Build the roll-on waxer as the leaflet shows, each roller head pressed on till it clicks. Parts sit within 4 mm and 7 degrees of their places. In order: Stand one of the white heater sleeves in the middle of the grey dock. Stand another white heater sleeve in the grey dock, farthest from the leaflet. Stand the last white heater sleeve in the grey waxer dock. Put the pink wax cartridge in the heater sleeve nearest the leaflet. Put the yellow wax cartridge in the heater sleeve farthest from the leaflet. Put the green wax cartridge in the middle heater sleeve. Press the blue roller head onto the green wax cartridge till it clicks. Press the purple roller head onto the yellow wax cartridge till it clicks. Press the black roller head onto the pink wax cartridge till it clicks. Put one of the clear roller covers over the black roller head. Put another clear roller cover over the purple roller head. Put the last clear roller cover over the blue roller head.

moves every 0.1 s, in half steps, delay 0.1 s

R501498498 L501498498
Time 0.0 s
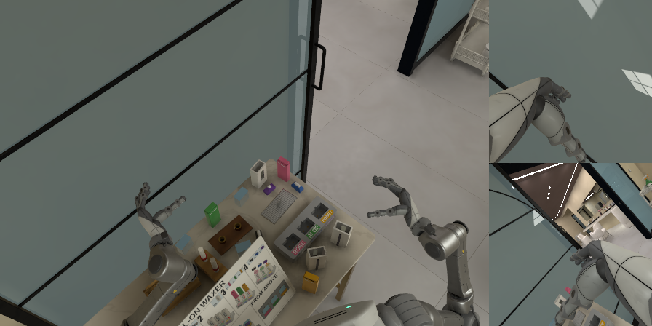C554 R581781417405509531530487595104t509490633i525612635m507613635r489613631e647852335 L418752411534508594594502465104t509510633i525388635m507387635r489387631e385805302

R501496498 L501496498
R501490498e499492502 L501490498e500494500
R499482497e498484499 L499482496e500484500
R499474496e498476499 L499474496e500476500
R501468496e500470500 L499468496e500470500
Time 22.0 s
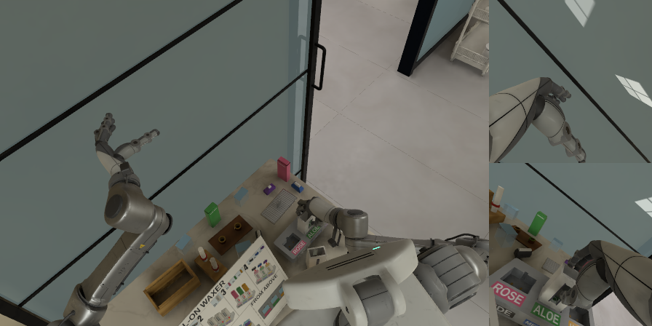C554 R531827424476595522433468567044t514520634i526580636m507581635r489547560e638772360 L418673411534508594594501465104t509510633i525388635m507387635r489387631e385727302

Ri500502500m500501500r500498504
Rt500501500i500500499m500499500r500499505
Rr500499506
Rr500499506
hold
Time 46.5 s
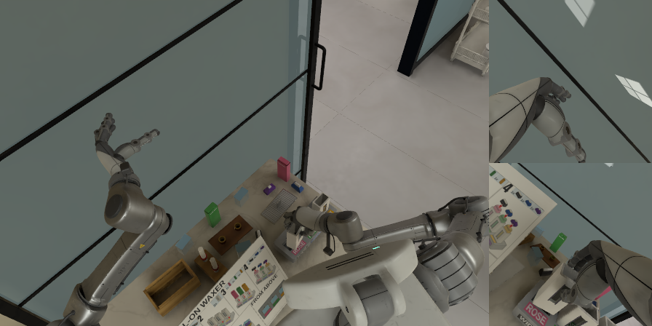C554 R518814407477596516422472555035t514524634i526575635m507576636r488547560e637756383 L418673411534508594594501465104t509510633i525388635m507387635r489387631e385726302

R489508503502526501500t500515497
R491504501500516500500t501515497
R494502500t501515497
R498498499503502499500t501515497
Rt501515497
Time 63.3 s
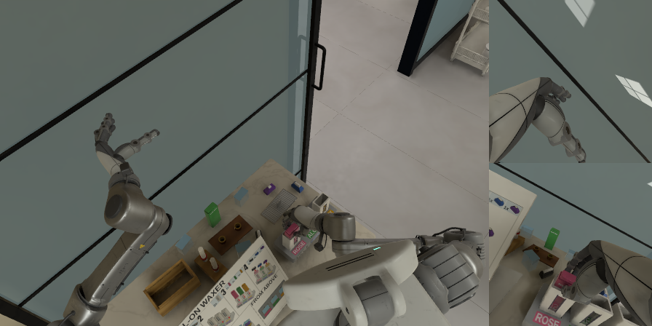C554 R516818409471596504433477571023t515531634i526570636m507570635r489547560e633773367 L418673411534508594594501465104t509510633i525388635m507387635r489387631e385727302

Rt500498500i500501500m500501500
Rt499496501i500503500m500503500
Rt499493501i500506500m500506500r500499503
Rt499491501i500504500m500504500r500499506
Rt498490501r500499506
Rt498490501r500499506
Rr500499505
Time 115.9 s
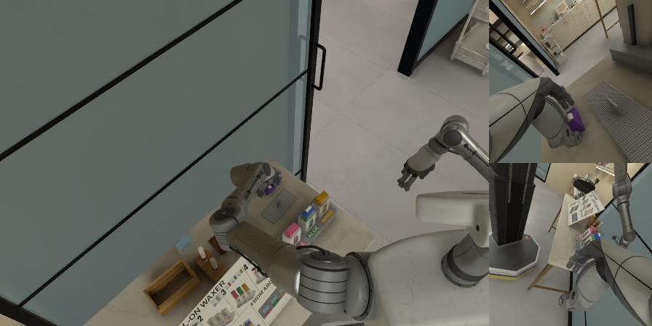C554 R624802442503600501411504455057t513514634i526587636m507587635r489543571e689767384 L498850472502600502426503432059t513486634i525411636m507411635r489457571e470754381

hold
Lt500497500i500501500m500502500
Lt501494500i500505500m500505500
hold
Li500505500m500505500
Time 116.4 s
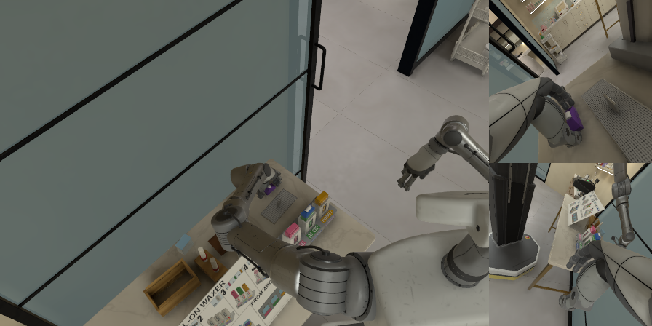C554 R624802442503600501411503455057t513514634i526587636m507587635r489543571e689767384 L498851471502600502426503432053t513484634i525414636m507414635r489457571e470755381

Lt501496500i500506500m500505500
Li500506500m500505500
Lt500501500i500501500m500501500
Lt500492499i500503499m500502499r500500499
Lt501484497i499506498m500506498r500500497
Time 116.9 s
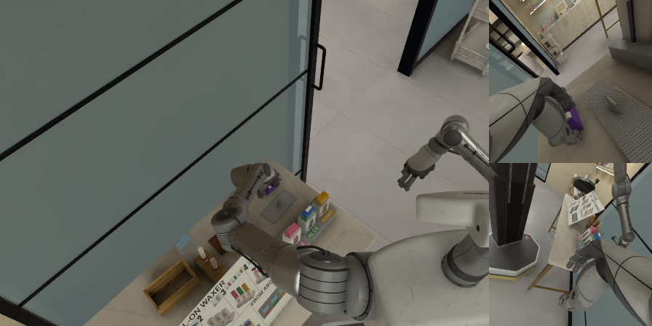C554 R624802442503600501411503455057t513514634i526587636m507587635r489543571e689767384 L498851471502600503426503432048t513483634i526419636m507419635r489457571e470755381

Lt502478496i499509498m500509498
Lt501480497r500500497
Lt501480496i499511498m499510497r500500497
Lt501480496m499510497r500500497
Lt501480496r500499497
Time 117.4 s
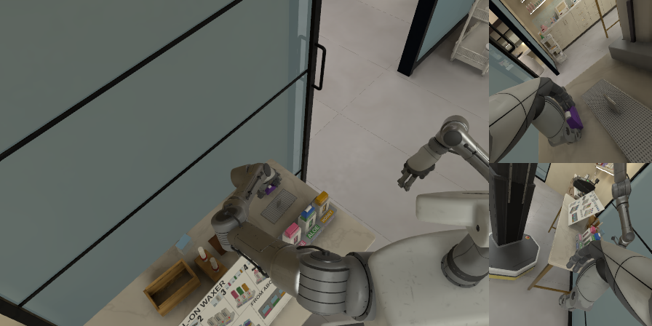C554 R624802442503600501411503455057t513514634i526587636m507587635r489543571e689767384 L498851471502600503426503432045t514480634i525419635m507419635r489457566e470755381

Lt501480496r500499497
L502492498t501480496r500499497
L502464496t501480496r500499497
L508432494t501480496e456460493
L526412481500498500500t501480496r500499498
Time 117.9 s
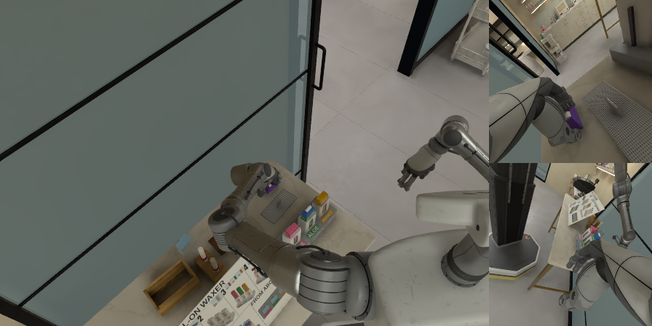C554 R624803442503600501411503455057t513514634i526587636m507587635r489543571e689767384 L498846471502600503427503432045t514480634i525419635m507419635r489455562e468753380

L545406467500496500500t501480496r500499499
L561408457t501480496r500499499
L569414452500498500500t501480496
L573418450500498500500t501480496
L575420450500498498500t501480496
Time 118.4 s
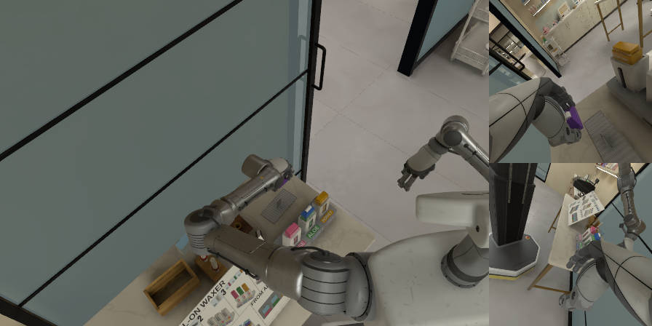C554 R624802442503600501411503455057t513514634i526587636m507587635r489543571e689767384 L511823462501600503428503431045t514480634i525419635m507419635r489454560e454742373

L575424448500498498500t501480496
L577424450500496500500t501480496
L577430448t501480496
L581436446500498500500t501480496
L585460444500498500500t500480496
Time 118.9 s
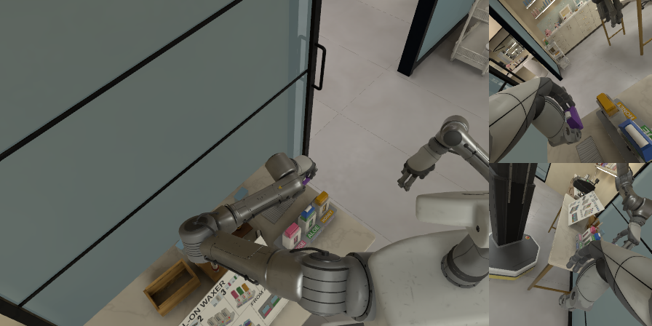C554 R624802442503600501411503455057t513514634i526587636m507587635r489543571e689767384 L531804449500600504430503429045t514480634i525419635m507419635r489454560e451743368

L583490444500498500500t500480496
L557524461t500480496
L528544479500498500500t500480496
L508540492t500480496
L502522496t500480496
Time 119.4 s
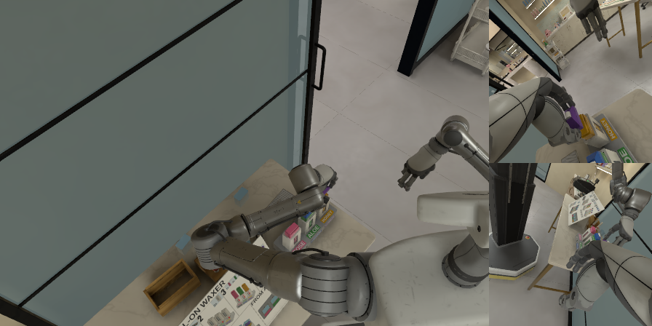C554 R624802442503600501411503455057t513514634i526587636m507587635r489543571e689767384 L546807440500600504432503427045t514480634i525419635m507419635r489454560e457753367

Lt500480496
Lt500480496
Lt500480496
Lt500480496
Lt500480496
Lt500480496
Lt500480496
Lt500480496
Lt500480496
Lt500480496
Lt500480496
L500500498t500474494i499513498m500512497r500500501
L498508498500504500500t503457485i498522495m500521493
L498518498500508500500t506446475i497529491m499527489
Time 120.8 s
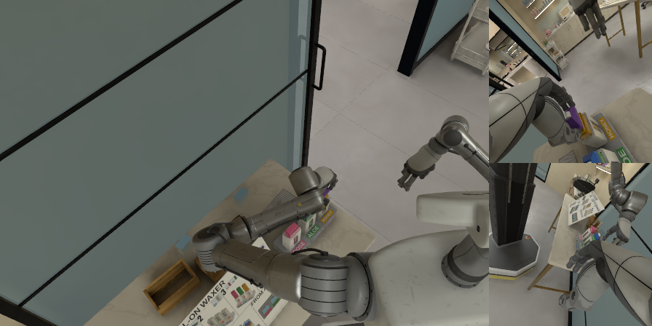C554 R624802442503600501411503455057t513514634i526587636m507587635r489543571e689767384 L546808440500600504432503427045t514480634i525420635m507419635r489454560e458755366

L498522498t506445475i497529491
L500524498t506445474i497531490m498529488
L500524496t506445474r500500499
L500530496t506445474
L500536498t508444474m499528489
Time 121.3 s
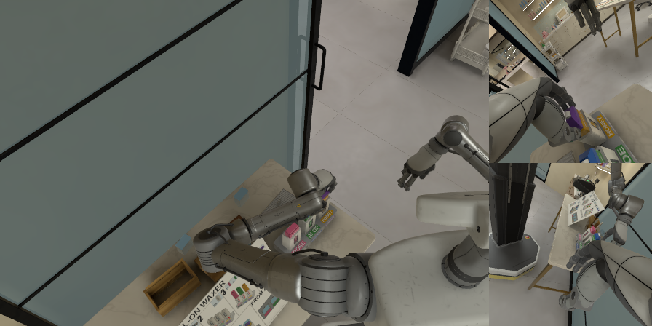C554 R624802442503600502411504455057t513514634i526587636m507587635r489543571e689767384 L545813440500600504429503430043t514479634i526420635m506420635r489454561e458755366

L500540498t508444473
L498538498t508444474
L498530496t508443474i497529491
L498522496t508443474
L498512496t508443474
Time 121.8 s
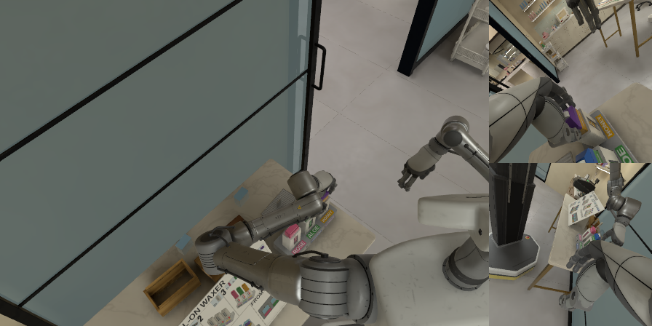C554 R624802442503600502411503455057t513514634i526587636m507587635r489543571e689767385 L546815440501600505429504430043t513481634i526422635m505422633r489454560e459757365

L498504498t508443474
L498498496t508443474
L498496496t508443473
Lt508443474
Lt508443474
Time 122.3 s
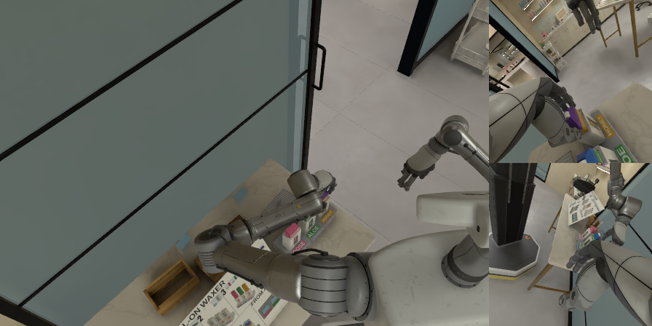C554 R624802442503600501411503455057t513514634i526587636m507587635r489543571e689767385 L545814440501600504429503430043t513480634i526421635m505421634r489454560e459756365

Lt508443474
Lt508443473
Lt508443473
Lt508443473
L500500498t508443473
Lt508443473
Lt508443473
Lt508444474
Lt508444474
Lt503468492i498515497m500515496
Lt500499500i500500501m500501500
Lt500501500i500499500m500499500
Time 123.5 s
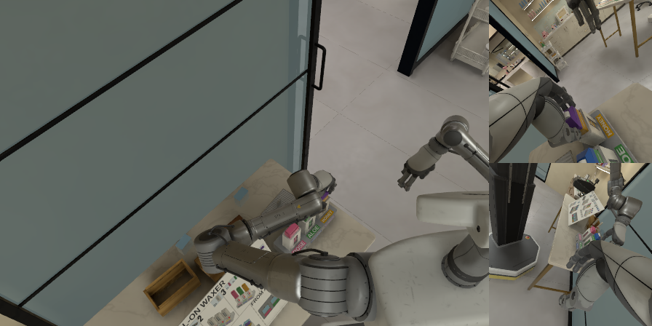C554 R624802442503600501411503455057t513514634i526587636m507587635r489543571e689767384 L545814440501600504429503430044t513481634i526421635m506421634r489454560e458756365

hold
Lt500499500i500499500m500499500
Lt500499500i500499500
Lt500503499i500495500m500495500r500500501
Lt499506499i500492500m500490501r500502505
L500498498t499505500m501491501r500503507
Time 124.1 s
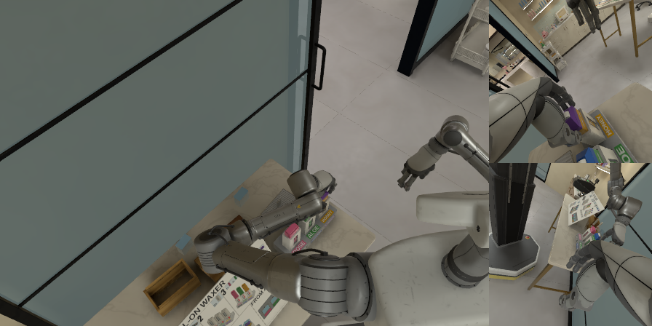C554 R624802442503600501411503455057t513514634i526587636m507587635r489543571e689767384 L545814440500600504429503429053t513485634i526416636m506416634r489454561e458756365

Lt500501501i500497500m501496501r500503507
Lt500498501i500501500m501501500r500501506
hold
L498498496t500498500m500503500
Lr500500501
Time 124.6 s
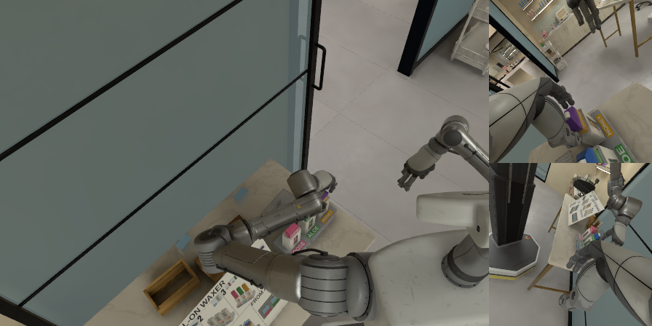C554 R624802442503600501411503455057t513514634i526587636m507587635r489543571e689767384 L545814440500600504429503430059t512487634i526413636m507411635r489457570e458756365

hold
hold
L500476498
L500454498
L500444498
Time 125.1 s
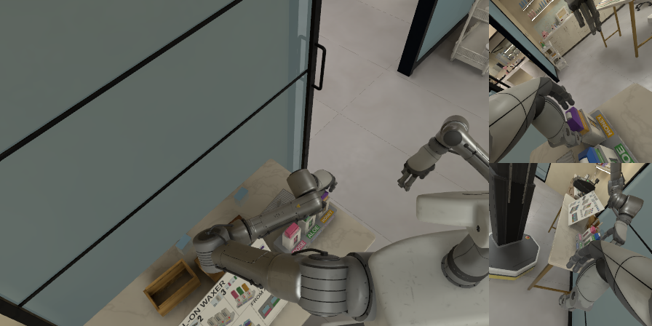C554 R624802442503600501411503455057t513514634i526587636m507587635r489543571e689767384 L545811440500600504429503429057t513486634i526413636m507413635r489457571e458755365

L500450496
L500468496
hold
hold
hold
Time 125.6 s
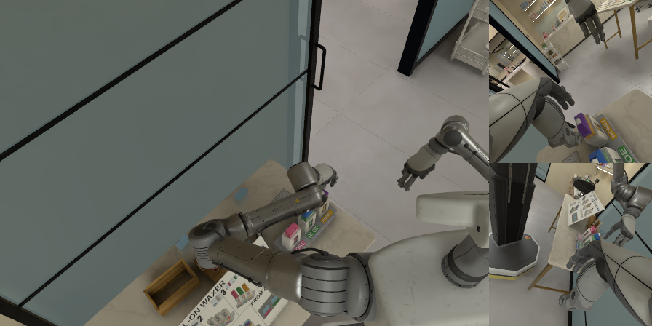C554 R624802442503600501411503455057t513514634i526587636m507587635r489543571e689767384 L545803439500600504429503429057t513486634i526413636m507413635r489457571e456751367

L496484496500512500500t500503500i500496500m500496500
L488468494500522500500t499504500i500495500m500495500
L474462489498530500500
L460466483498536498500
L452472481498538498500
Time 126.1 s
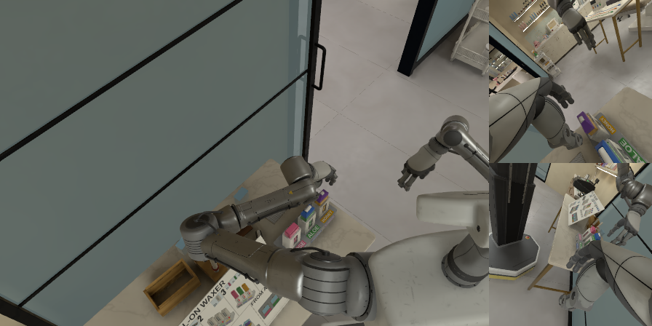C554 R624802442503600501411503455057t513514634i526587636m507587635r489543571e689767384 L541798438501600503418502442065t512489634i526408636m507408635r489457571e451742369

L448480479496538498500
L445486477496540498500
L443490477496540498500
L445492477496538500500
L446492479496538500500
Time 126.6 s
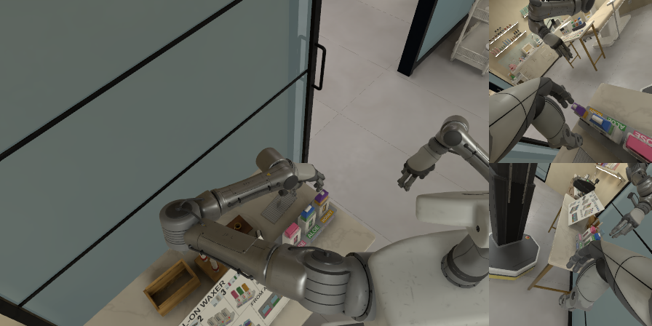C554 R624802442503600501411503455057t513514634i526587636m507587635r489543571e689767384 L527794433503600501403503474066t512490634i526408636m507408635r489457571e442722368

L445496477496540500500
L445498477496540500500
L447500477496540500500
L447502477496540500500
L447508477496538500500
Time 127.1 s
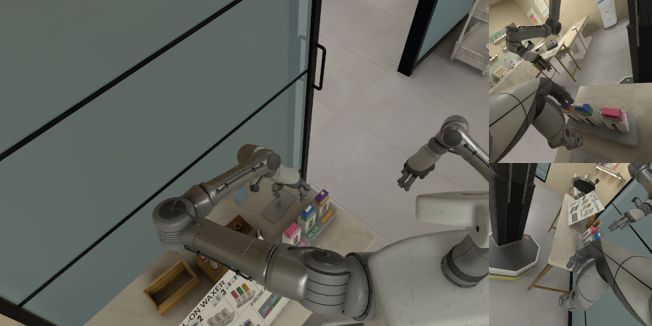C554 R624802442503600501411503455057t513514634i526587636m507587635r489543571e689767384 L513793427503600498400503509066t512490634i526408636m507408635r489457571e440716366

L448514479496538500500
L450520479496540502500e508506514
L452524479496540502500e510508516
L456532481498540502500e514512522
L462538483498538502500e516522522
